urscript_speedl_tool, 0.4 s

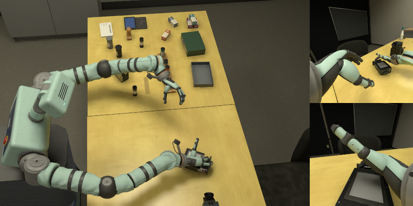R 247 1473 789, 45 66 60, 86 -15 -48, 49, tips 104 16 34, 18 63 105, 4 90 105. L 110 1314 991, 1 74 -68, -95 20 22, 62, tips 13 -2 105, 17 -76 106, 3 -76 105. Camera 2258, 1 80 60, 100 -2 0

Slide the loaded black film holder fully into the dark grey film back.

speedl(in_tool([0.000, -0.021, -0.003, 0.00, 0.00, 0.00]), a=5) # right
rq_move(108) # right
set_thumb([0.000, 0.000, 0.000]) # right
set_index([0.001, -0.001, -0.002]) # right
set_middle([-0.002, -0.005, -0.001]) # right
speedl(in_tool([0.000, 0.000, 0.000, 0.00, 0.00, 0.00]), a=5) # left
rq_move(60) # left
set_thumb([0.000, 0.000, 0.000]) # left
set_index([0.000, 0.000, 0.000]) # left
set_middle([0.000, 0.000, 0.000]) # left
